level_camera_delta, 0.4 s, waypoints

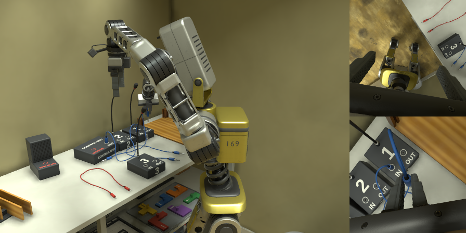R -154 698 1915, -8 90 43, 98 0 18, 13. L -201 366 1250, 0 100 0, 2 0 100, 110. Base. Camera 1688, 0 35 94, 100 0 0

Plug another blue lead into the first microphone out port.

R490532550526479508487 L500500500 B500500500
